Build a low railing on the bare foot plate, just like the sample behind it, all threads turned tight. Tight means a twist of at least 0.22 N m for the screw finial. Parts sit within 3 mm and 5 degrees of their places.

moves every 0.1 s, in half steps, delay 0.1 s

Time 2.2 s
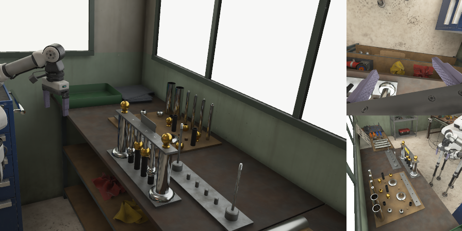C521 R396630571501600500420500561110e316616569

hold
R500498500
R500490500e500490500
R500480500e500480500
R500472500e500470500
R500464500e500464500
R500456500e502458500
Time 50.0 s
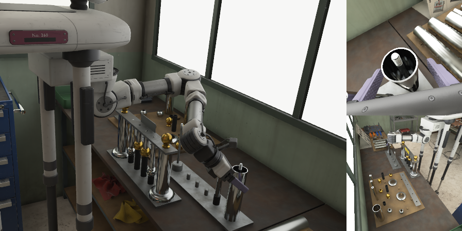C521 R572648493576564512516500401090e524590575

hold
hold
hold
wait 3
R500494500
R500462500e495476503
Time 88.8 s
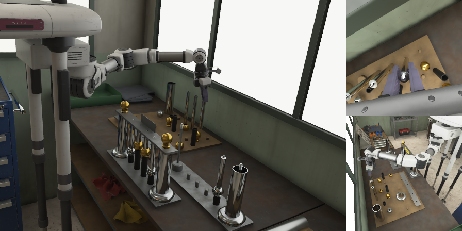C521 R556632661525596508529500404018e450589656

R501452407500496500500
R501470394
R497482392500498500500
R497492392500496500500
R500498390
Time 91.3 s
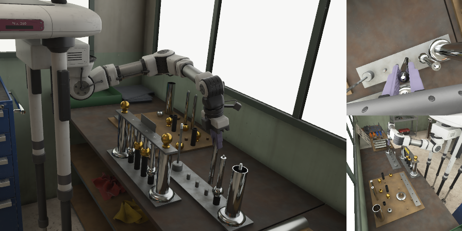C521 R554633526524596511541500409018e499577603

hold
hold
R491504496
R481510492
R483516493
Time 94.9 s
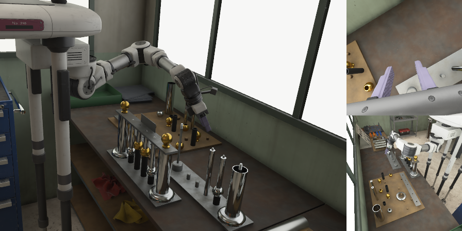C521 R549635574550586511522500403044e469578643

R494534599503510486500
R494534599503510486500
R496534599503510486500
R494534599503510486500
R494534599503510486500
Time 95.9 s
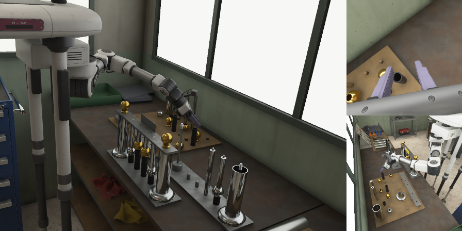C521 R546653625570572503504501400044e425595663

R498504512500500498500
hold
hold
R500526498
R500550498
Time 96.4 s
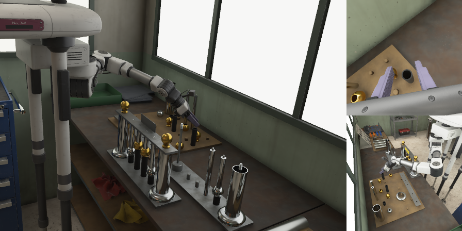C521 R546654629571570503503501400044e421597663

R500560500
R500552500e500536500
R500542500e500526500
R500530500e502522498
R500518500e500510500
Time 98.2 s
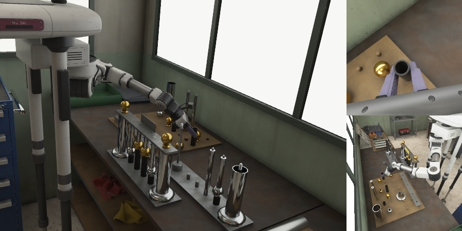C521 R546670629571570503503501400024e422608663

R500452498500502500500
R500436488500514502500
R501432472499528504500e507402497
R502438454501534506500e520402491
R503450442501536506500e525422488
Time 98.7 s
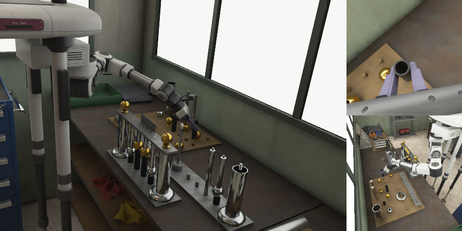C521 R546659627571571498496501400024e423595663

R502458433501538506500
R502462431501540506500
R502462431501540506500
R502464433503538507500
R500464431503538507500
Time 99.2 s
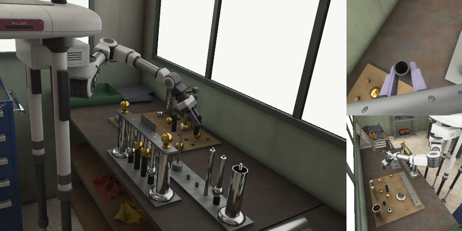C521 R546646609560575474460501408024e429581660

R500462431503538505500
R500462433503538505500
R500462433505538505500
R502462435505538505500
R502462435505538505500
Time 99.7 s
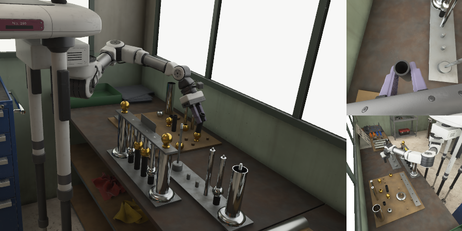C521 R546636591545580459431501428024e440582658

R500462435505538505500
R500462435506536503500
R499462437506536503500
R501462437506538503500
R501464437506538503500
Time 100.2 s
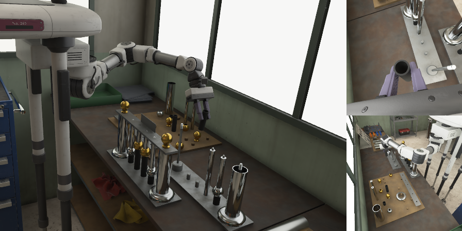C521 R546626574526583451411501455024e455581653

R501462437506538501500
R499462437506538501500
R499460437506536501500
R503458429504526501500
R507452420504518501500
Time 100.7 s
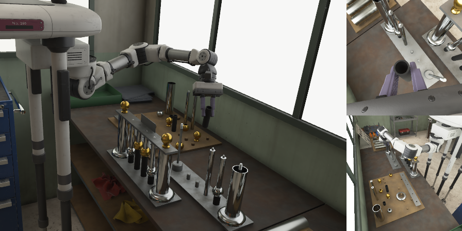C521 R546616557506586450401501489024e472579642

R506452410
R508460402
R509484398
R511508396
R509534406
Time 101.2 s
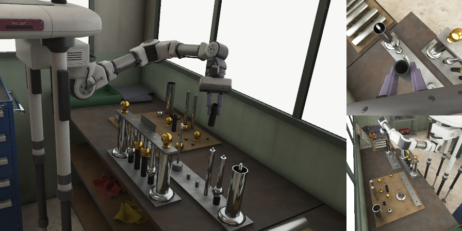C521 R548606532502587452400500497024e485572626

R507550420
R505554440
R504544458
R502526478
hold
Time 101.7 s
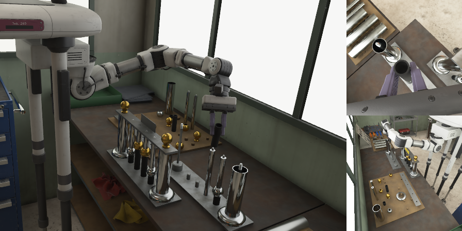C521 R550617513502587451400501497024e494575614

hold
hold
hold
R501508518
R500518535
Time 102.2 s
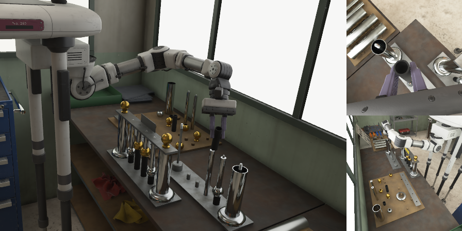C521 R550619512502587451400501497024e494576614

R501520529
R500516512
R499510506e497500506
R500504510498500500500e494500511
R499500514484500499500e488524530
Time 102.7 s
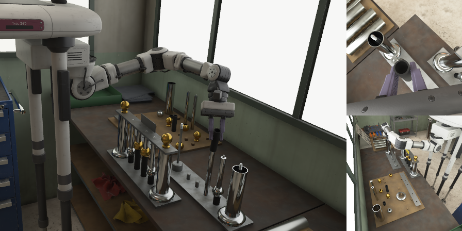C521 R550623517502587451400501497024e492578618

R499500514470500499500e480556551
R499504514462500499500e478572555
R499504514464500499500
R499502508478500500500
hold
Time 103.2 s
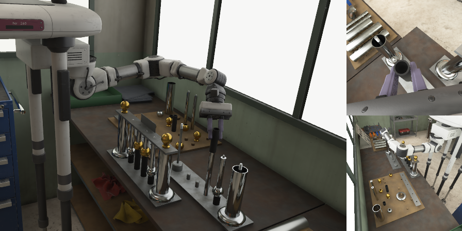C521 R550624521503573431400501496024e488591629

hold
R500500500
R500506502
R500540500
R500578500
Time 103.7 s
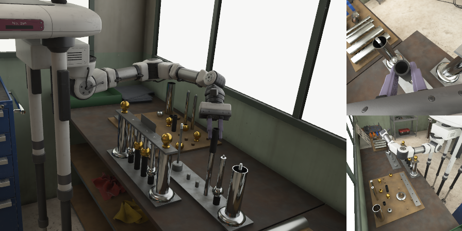C521 R550624522503570429400501497024e487593630

R500602500
R502606500
R500606500
R500604500
R500594500
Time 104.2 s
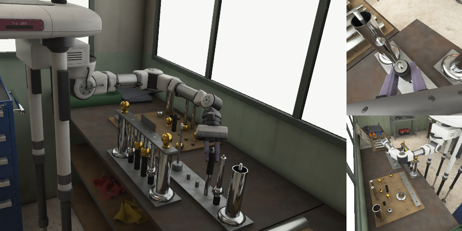C521 R550649521503570429400500497024e487606630

R500582500
R500564500
R500546500
R500524502
hold
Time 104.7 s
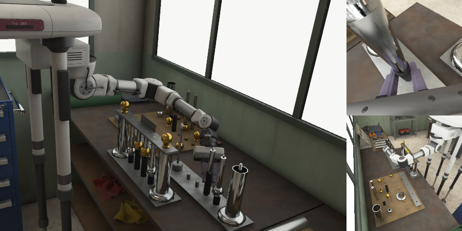C521 R550669521503571429400501497024e486617629

hold
hold
R500502500500500500529
hold
hold
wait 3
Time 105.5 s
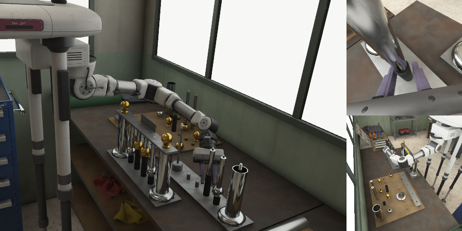C521 R550670522503570429400501497040e486618629

hold
hold
R500478500
R500444500
R500414500
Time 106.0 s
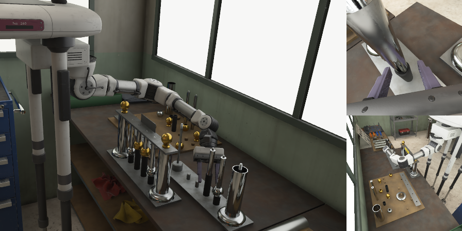C521 R550667522503570429400501497053e486617629

R500400500
R500392500
R500390500
R499392506500498500500
R497396516500492500500
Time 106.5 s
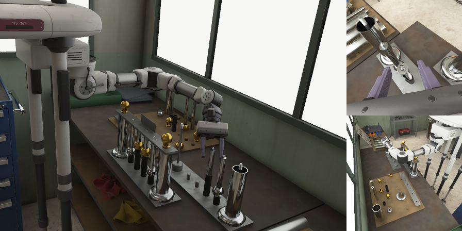C521 R550640522503570429400501496053e487603631

R493414539500486500500e468444533
R483440568500482500500e446460553
R477470591500480500500e429478564
R475492601498480500500e416494570
R475504603498480500500
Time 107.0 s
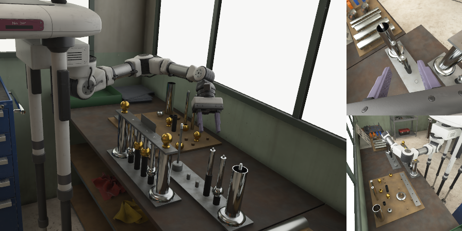C521 R546623538514571431402501481053e476591641

R473508605500480502500
R473510605500480502500
R475508605500480500500
R475518601500480500500
R476534597502480500500
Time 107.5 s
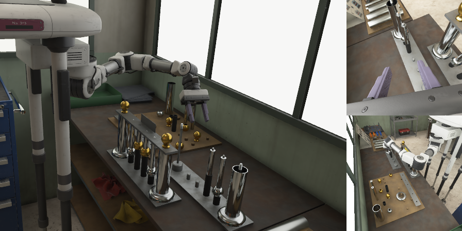C521 R539625566527570434407501463053e452593656

R477552589502480500500
R481566582500478500500
R482576576500478502500
R482578574500480502500
R482578574500480500500
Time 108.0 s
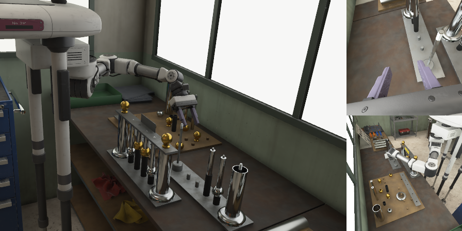C521 R534641589539570440416500446053e430600662

R482578574502480500500
R482576574502480500500
R483574572500480500500
R484568564500482500500
R488556555502484500500
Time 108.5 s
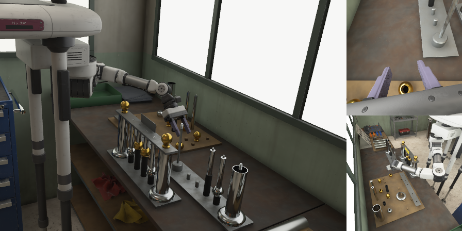C521 R529662608549570448427501432053e414610663

R491538537502490500500
hold
R500504502500498500500
R500500500
hold
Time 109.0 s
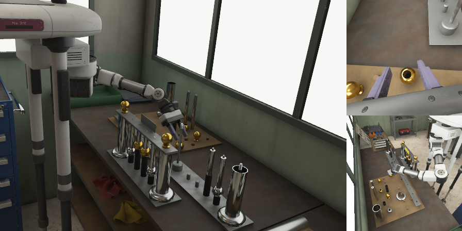C521 R528668615552570452432501427053e409613662

R500514500
R498544500
R498560500
R498554500
R500534500
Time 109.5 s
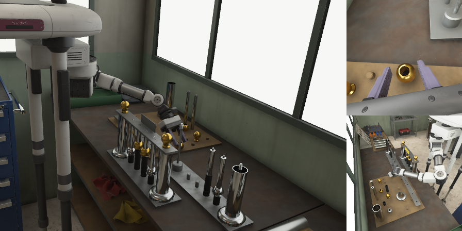C521 R527677615552570452432501427053e409617661

R500514500
hold
hold
R500500500
R500500500500500500460
R500500500500500500460
R500500500500500500460
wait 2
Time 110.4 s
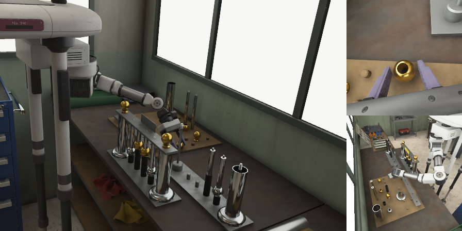C521 R527680615552570452432501427053e409619661

R500500500500500500460
R500500500500500500490
R500500500500500500490
R500488500500500500490
R500468500
R503444492502500502500
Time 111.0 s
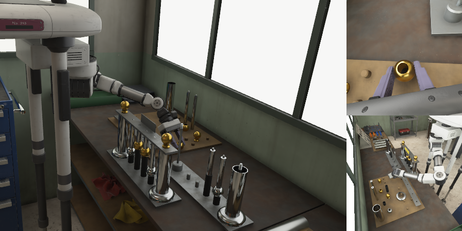C521 R527680615552570452432501427040e409619661

R507422475
R515416454503502505500
R521422433505500505500
R525430419505500505500
R526432415503500505500
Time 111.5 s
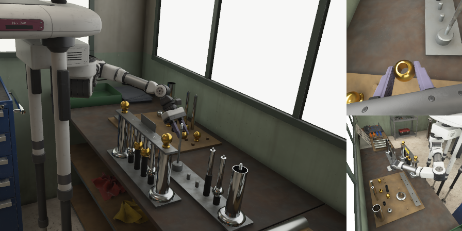C521 R530661606550573454432501427040e416604663

R525432417503500505500
R525432417505500505500
R526434415505500505500
R526434415505500505500
R526438415505500505500
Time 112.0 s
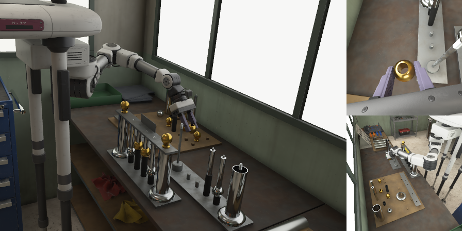C521 R537643583547577457432501427040e436585660

R528444412505500505500
R529452406503500505500
R530456402503500505500e588478451
R530458404505500505500e589486445
R530458404505500505500e588494441
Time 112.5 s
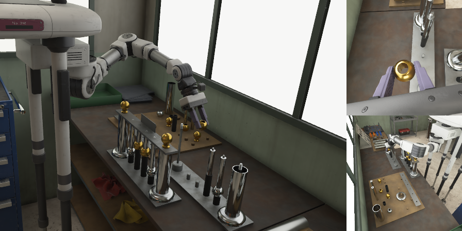C521 R544628558543581460432501427040e458572648

R530466402505500505500e589502435
R531484398505500505500
R531506400505500505500
R529524406503500505500
R525530419504500503500
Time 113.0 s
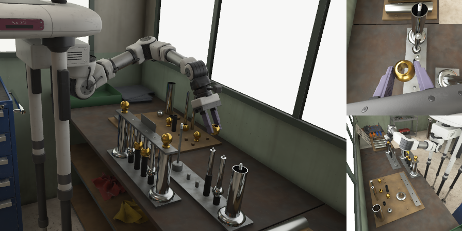C521 R552622532538585465432500427040e481570630

R520528437
R512520457502500500500
hold
hold
hold
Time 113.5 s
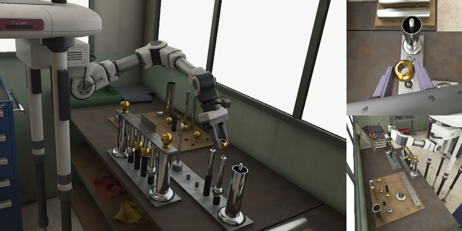C521 R556628517537587467432501427040e491571616

R500500500
R492506509
R475514524
R470518529
R483516517
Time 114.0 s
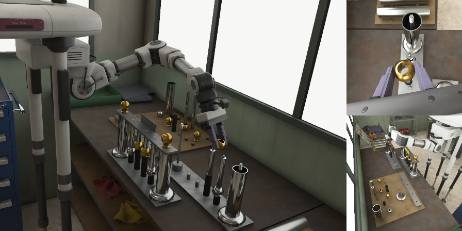C521 R554630519537587466432501427040e489571619

R493514505
R495508505
R495504507495500495500
R495502505485500483500
R498504502476500475500
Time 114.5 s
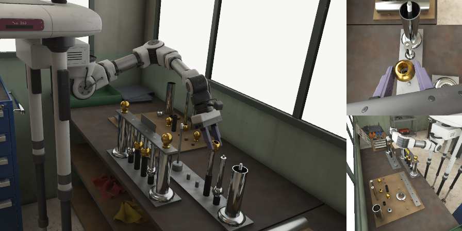C521 R551632522538586465432501427040e487572623

R500506502472500473500
R500506500480502478500
R498502500490502490500
hold
R500500498
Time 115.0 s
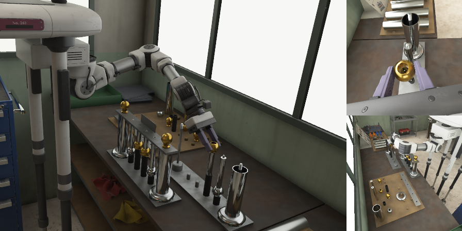C521 R551634523552570451431501428040e482579633

hold
R500522500
R500562500
R500588500
R500590500e512560500
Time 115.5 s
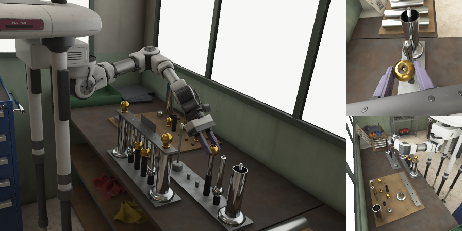C521 R551639522552570451431501428040e483583633

R500574500e508548499
R500554500e507540497
R500534500e505526497
hold
hold
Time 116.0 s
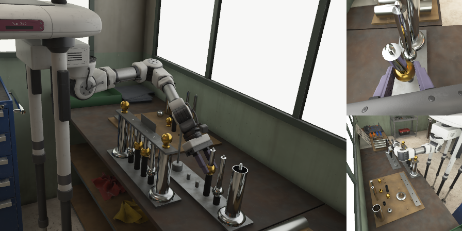C521 R551656522552570451431501428040e485595633

R500502500
hold
hold
R500502500500500500512
hold
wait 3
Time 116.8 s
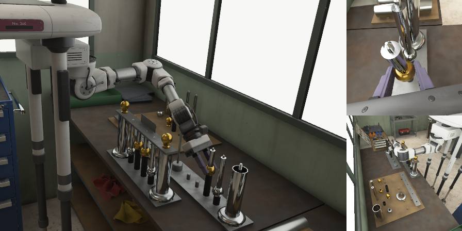C521 R551657523552570451431501428046e485596633

hold
R500478500
R500442500
R500410500e490432500
R500394500e487420496
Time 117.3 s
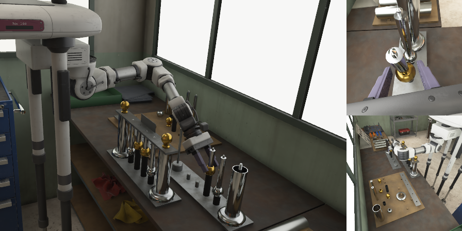C521 R551652522552570451431501428052e484592633

R501392508502496500500e480420498
R500398524504490503500e471424503
R501416551505484507500e460444519
R499446583504480509500e454490538
R499476606506480509500e448510551
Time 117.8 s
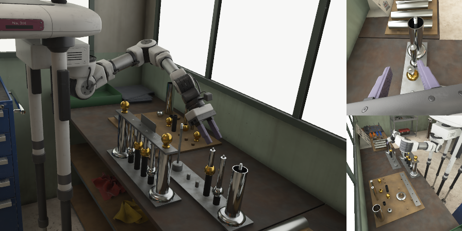C521 R551626528554572456436501423052e478573634

R499496614506480509500
R499502614506478509500
R497504615506478509500
R497504617506478509500
R499504618504478509500
